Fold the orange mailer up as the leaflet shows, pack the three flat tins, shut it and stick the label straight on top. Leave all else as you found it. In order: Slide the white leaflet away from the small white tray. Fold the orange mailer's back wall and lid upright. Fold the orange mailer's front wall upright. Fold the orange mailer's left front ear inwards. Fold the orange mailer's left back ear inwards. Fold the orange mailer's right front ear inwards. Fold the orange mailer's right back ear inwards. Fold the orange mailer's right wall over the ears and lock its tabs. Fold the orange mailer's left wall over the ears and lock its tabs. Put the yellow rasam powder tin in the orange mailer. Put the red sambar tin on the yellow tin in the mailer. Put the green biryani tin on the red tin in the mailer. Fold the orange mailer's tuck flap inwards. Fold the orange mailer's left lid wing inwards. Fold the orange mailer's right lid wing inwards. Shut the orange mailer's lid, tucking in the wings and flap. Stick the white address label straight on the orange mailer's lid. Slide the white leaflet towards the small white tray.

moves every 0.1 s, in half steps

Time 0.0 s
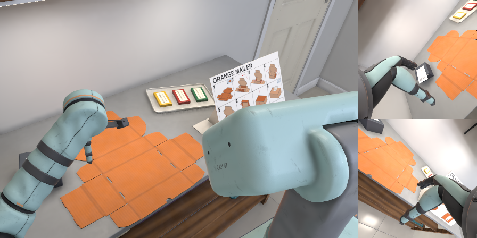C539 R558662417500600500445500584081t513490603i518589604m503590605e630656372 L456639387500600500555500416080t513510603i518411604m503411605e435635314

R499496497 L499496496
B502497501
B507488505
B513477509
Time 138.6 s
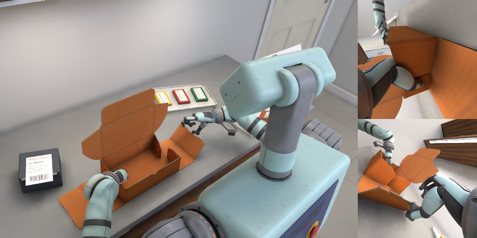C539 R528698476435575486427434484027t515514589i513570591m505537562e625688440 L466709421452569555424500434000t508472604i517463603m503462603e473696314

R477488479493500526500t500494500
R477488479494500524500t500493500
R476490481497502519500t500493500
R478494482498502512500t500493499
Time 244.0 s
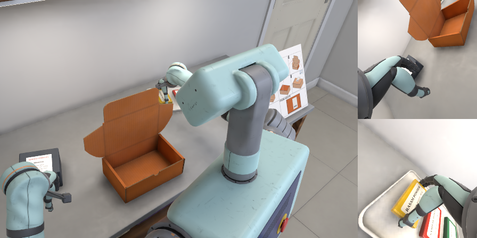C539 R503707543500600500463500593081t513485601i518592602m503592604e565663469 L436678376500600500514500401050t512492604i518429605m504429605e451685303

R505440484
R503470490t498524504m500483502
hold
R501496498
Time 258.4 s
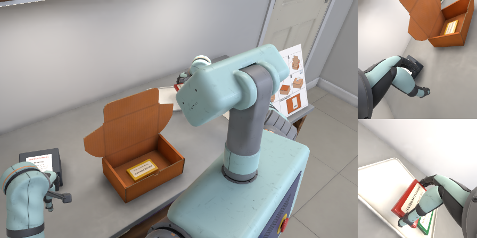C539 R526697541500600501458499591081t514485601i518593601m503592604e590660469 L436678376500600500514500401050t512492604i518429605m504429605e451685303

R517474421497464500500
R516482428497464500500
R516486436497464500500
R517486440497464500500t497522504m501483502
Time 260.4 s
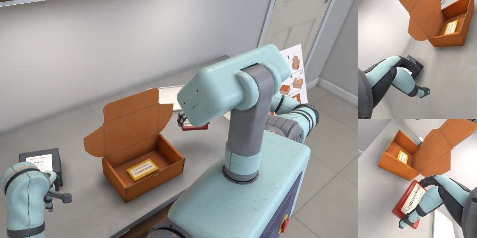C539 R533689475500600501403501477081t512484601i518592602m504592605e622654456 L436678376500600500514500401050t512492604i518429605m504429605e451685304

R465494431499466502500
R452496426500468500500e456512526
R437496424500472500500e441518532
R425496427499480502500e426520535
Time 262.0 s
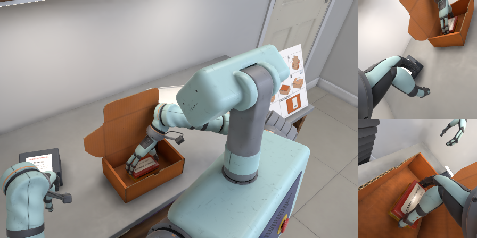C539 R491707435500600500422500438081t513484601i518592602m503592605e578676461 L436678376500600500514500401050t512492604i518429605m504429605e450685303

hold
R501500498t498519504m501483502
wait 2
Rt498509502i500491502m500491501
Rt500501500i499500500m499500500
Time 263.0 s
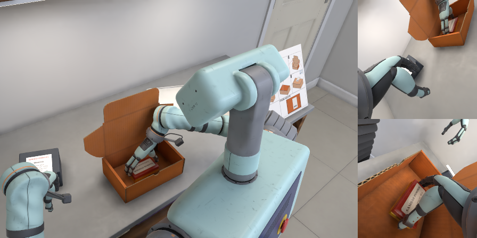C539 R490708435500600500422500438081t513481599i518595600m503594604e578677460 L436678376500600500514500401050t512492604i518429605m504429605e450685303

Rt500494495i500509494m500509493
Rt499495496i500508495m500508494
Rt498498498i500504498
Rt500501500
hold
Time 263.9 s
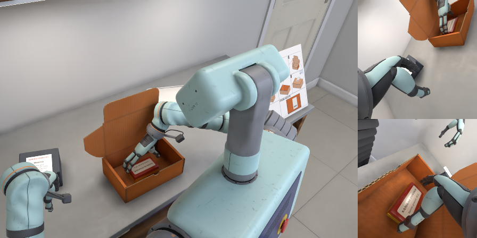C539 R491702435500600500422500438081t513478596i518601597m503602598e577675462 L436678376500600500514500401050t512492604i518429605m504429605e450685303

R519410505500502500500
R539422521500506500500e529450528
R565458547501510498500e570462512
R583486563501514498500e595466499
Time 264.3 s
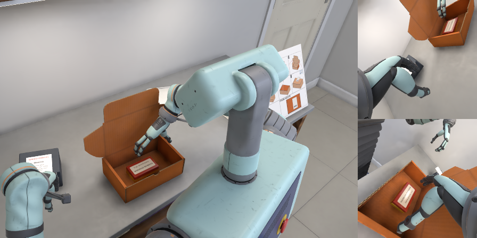C539 R501689442500600501418501443081t513478596i518601597m503601598e586664468 L436678376501600500514500401050t512492604i518429605m504429605e451686303

R586494569501514498500e603464490
R586496569504514498500e596464482
R586498569504514498500e592464474
R582498571502518497500e582468471
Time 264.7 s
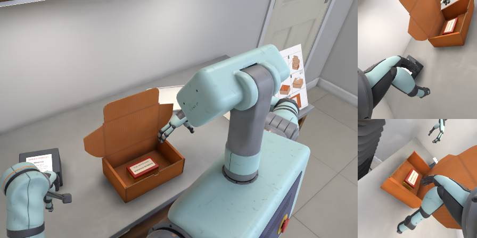C539 R520689458500600503412502452081t513478596i518601597m503601598e608656464 L436678376500600500514500401050t512492604i518429605m504429605e451686303

R577498574505524497500e568472470
R564498574508530496500e552480473
R545498569508534496500
R531500563508536496500
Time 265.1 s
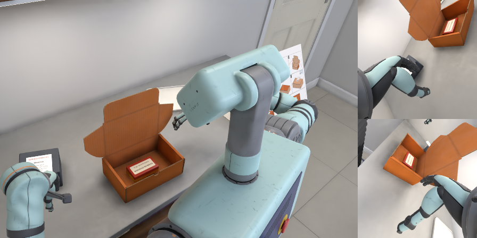C539 R532689474503600507404505474081t513478596i518601597m503601598e621652458 L436678376500600500514500401050t512492604i518429605m504429605e450686303

R521500557508538496500
R516500554508538496500
R514500552508536496500
R512500553508536496500
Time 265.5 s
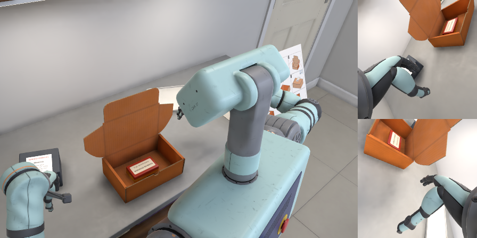C539 R536689486508599510400508502081t513478596i518601597m503601598e623650457 L436678376500600500514500401050t512492604i518429605m504429605e450686304

R510500554510538497500e495502503
R510500554510538497500
R510502554507536498500
R512502556507536498500
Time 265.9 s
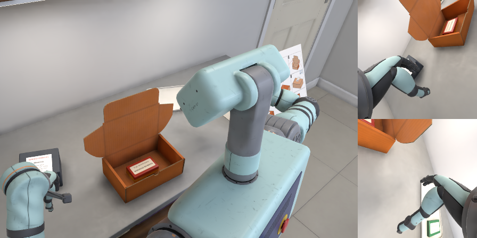C539 R538690499513598512405509530081t513478596i518601597m503601598e621650458 L436678376500600500514500401050t512492604i518429605m504429605e450685304

R511504557510536497500
R509504559510538497500
R509504559510538497500
R510504562510536497500e474514513
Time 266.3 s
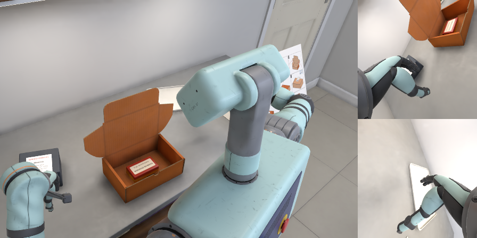C539 R540692512519597513418508556081t513478596i518601597m503601598e618649461 L436678376500600500514500401050t512492604i518429605m504429605e450686304

R510504562507536498500
R510506562508536496500
R510506562510536497500
R508506560510538497500
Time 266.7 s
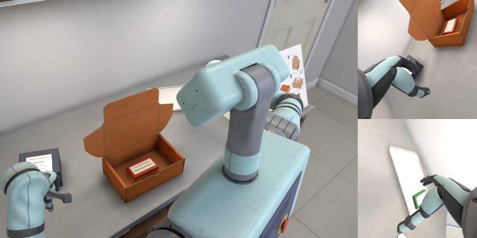C539 R542694527524596512437506577081t513478596i518601597m503601598e610652464 L436678376500600500514500401050t512492604i518429605m504429605e451685304

R510506564510538497500
R510508574510536497500
R508514586508536496500
R508518596508534496500
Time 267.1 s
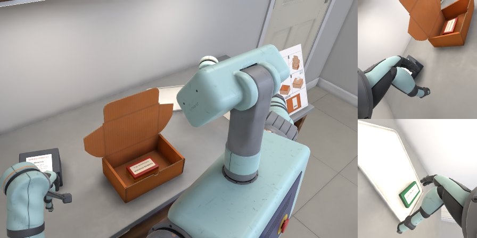C539 R544697545529595509461503592081t513478596i518601597m503601598e598655469 L436678376500600500514500401050t512492604i518429605m504429605e451685303

R506522602510530497500
R504516578507522498500
R502504532
hold
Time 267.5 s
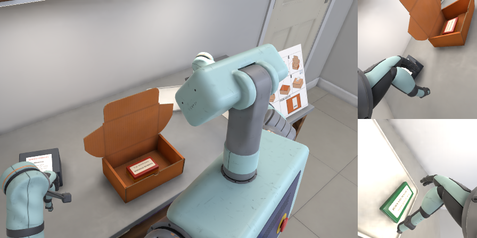C539 R545700559531595508473501596081t513478596i518601597m503601598e581655472 L436678376500600500514500401050t512492604i518429605m504429605e450685303

hold
hold
R502528497
R504554498
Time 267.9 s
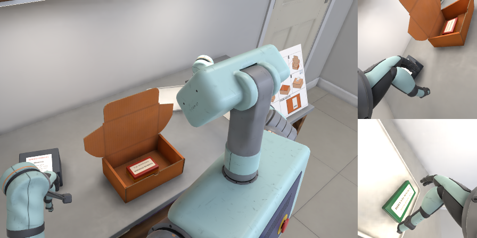C539 R545704558532595508473501596081t513478596i518601597m503601598e581657472 L436678376500600500514500401050t512492604i518429605m504429605e451685303

R502546497502498501500
R501526496
R501518496
R500516497
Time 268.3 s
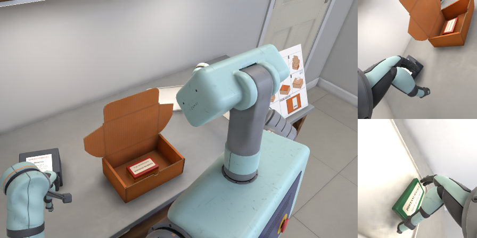C539 R545712558531595509472500596081t513478596i518601597m503601598e580660471 L436678376500600500514500401050t512492604i518429605m504429605e450685303

R500508497
hold
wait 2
Rt500504503i500494504m500496503
Rt500505503
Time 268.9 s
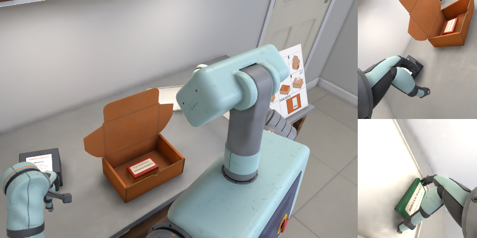C539 R545713558531595509472500596081t513478597i518600598m503601598e579660471 L436678376500600500514500401050t512492604i518429605m504429605e451685303

Ri500494504m500495503
Rt500503501m500495503
Rt500499500i500498501m500495503
Rt500497498m500496503
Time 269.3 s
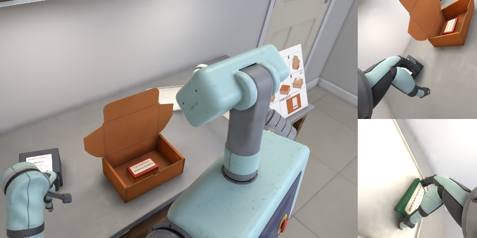C539 R545712558531595509472500596081t513482599i517597600m503595603e579660471 L436678376500600500514500401050t512492604i518429605m504429605e451685303

Rm500495503
Rt500504501i500494502m500498500
Rt500516506i500487505m500495500
Rt500526507i500480505m500491500
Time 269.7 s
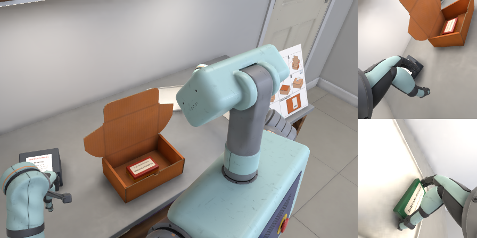C539 R545712558531595509472500596081t513482599i517593602m503592604e579660471 L436678376500600500514500401050t512492604i518429605m504429605e451685303

Rt501528506i500479505m500489501
Rt501528506i500479505m500488502
hold
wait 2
R501474496
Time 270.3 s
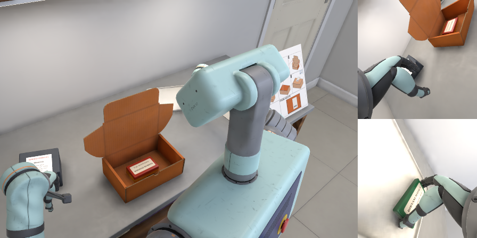C539 R545712558531595509472500596081t513483600i517592602m503591604e579660471 L436678376500600500514500401050t512492604i518429605m504429605e451685303

R500450490
R502434468500494500500
R501428444498488499500
R497442421497480500500
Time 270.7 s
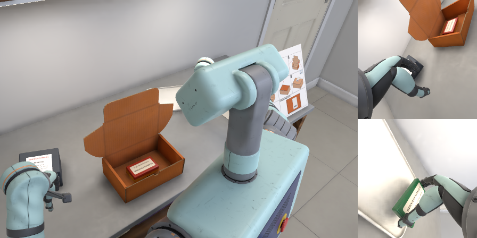C539 R545700552531595510468500595081t514484601i518593602m503592604e590658470 L436678376500600500514500401050t512492604i518429605m504429605e450685303

R494462405496472502500t499526504i499478505m500487501
R491476408493466502500
R489482417492464501500
R490486426493464502500t498524504m500485502
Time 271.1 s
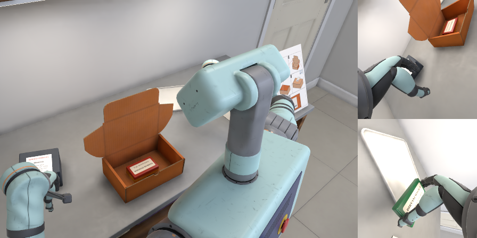C539 R543694533527595515446502584081t514485601i517594602m503592604e606655466 L436678376500600500514500401050t512492604i518429605m504429605e451685303

R492488430493464502500
R492488433494464501500
R493488435494466501500
R492490437493466502500
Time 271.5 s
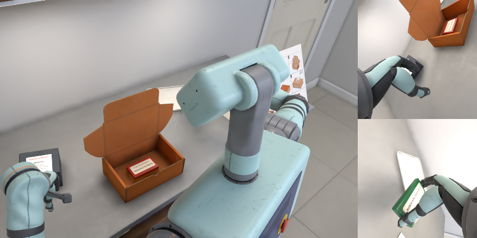C539 R541692519522596519425504566081t514485601i517594602m503592604e615651462 L436678376500600500514500401050t512492604i518429605m504429605e451685303

R492490437493464502500t497523503i500477505
R493488435494464501500
R493488435494464501500
R492490437493464502500
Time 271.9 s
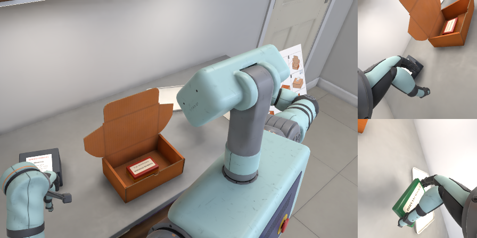C539 R539691505516597520410506543081t514485601i518594602m503592604e621648459 L436678376500600500514500401050t512492604i518429605m504429605e451685303

R490490438495464503500
R491492441495464503500t497521503i500476505m501484501
R491492441494464501500
R492492443494464501500
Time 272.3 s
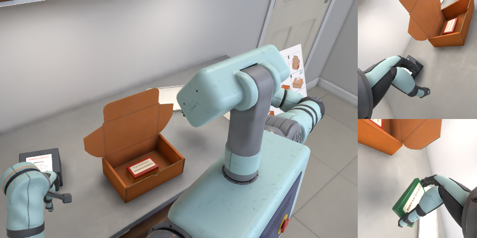C539 R537690492509598520402506516081t514485601i518593602m504592604e625647456 L436678376500600500514500401050t512492604i518429605m504429605e451685304

R491492444493464502500
R490492446495464503500
R490494446496464502500
R488494444494464501500e492508504
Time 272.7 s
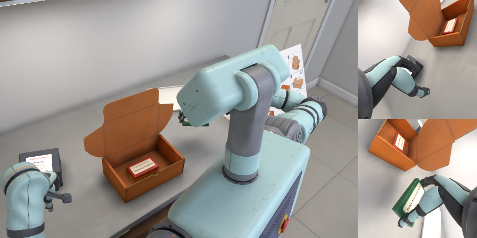C539 R534689480503598519401505488081t514485601i518593602m504592604e626647455 L436678376500600500514500401050t512492604i518429605m504429605e451685304

R483494441493464502500t497520503m500483502
R474494436495464503500
R462494432498466503500
R446494426499470502500
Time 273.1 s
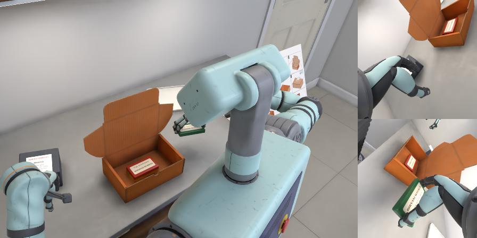C539 R528688466497599516408503462081t513485601i518593602m504592604e622648458 L436678376500600500514500401050t512492604i518429605m504429605e451685304

R432494425499476504500e437520537
R422494428501480506500e422534537
R418494429502484504500t497519503m500482502e410540536
R418494429502486504500e401544528
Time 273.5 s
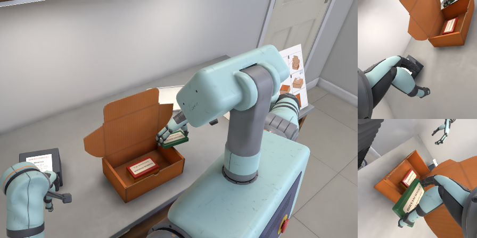C539 R512688451493598516415502448081t513485601i518593602m504592604e605654466 L436678376500600500514500401050t512492604i518429605m504429605e450685304

R418494430501486506500e395546519
R420500431502486507500e394548508
R426510436505488507500e404552495
R448542459511492512500
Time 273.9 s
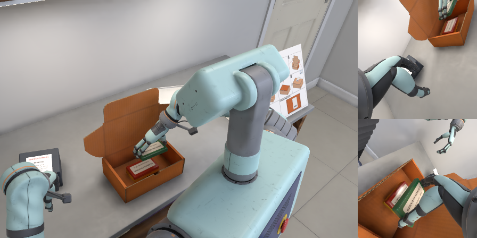C539 R494690437488598518420501440081t513484601i518593602m504592604e583664468 L436678376500600500514500401050t512492604i518429605m504429605e450685303

R475568483518496517500
R494556495513500513500
R500534497
R501524498
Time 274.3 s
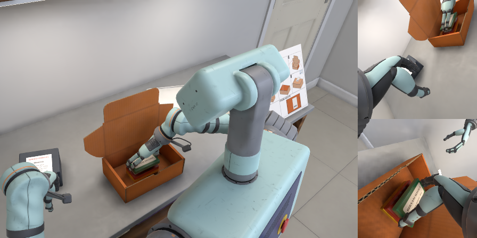C539 R491702435480595525421500439081t513484601i518593602m504592604e584675462 L436678376500600500514500401050t512492604i518429605m504429605e451685303

R501518498t498519503i499476505m499482502
R501508498
R501500498
hold
hold
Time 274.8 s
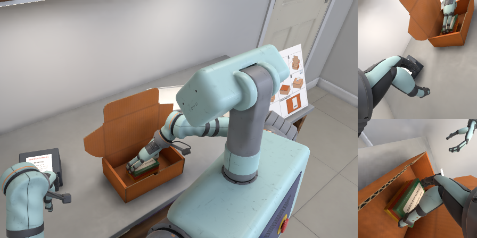C539 R491705435480595526421500439081t513484601i518593602m504592605e585676461 L436678376500600500514500401050t512492604i518429605m504429605e451685303

hold
hold
R500500500
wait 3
Rt499509503i499488504m500491502
R500500500t500501500i500500501m500500501
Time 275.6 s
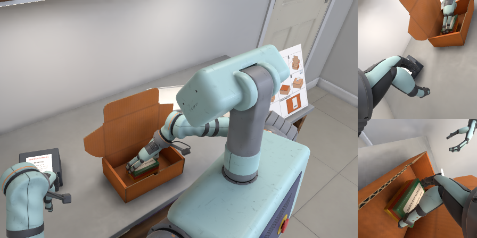C539 R491705435481595526421500439081t513483601i518594602m504592605e584676461 L436678376500600500514500401050t512492604i518429605m504429605e451685304

Rt500500499i500501499m500501499
Rt500500499i500501499m500502498
Rt500499499i500500499m500502498
Rt500498499i500501498m500503498
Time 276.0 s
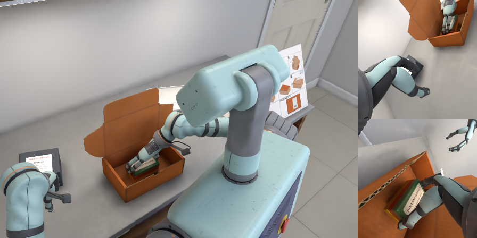C539 R490705435480595525421500439081t514481599i517597601m504595603e584676460 L436678376500600500514500401050t512492604i518429605m504429605e451685303

Rt502494496i501506494m500507495
Rt499495497i501508493m500506496
Rt497498498i501506493
Rt498501500i500501499
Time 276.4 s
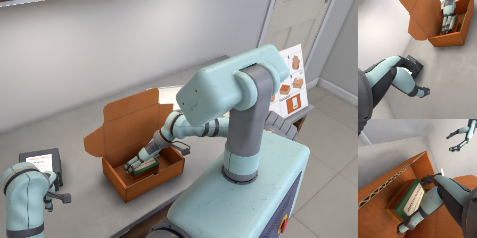C539 R490705435480595525421500439081t512477596i518603594m504601599e585676460 L436678376500600500514500401050t512492604i518429605m504429605e451685303

Rt500502501i500497503
Ri500497503
R502480497
R504452495500504500500
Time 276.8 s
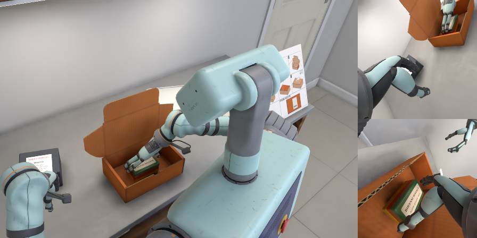C539 R491702435480595526421500439081t513478597i518600597m504601599e584675461 L436678376500600500514500401050t512492604i518429605m504429605e451685303

R507434495496512499500
R508432493493524499500e483478518
R509444492491532498500e483486512
R509460495491534498500
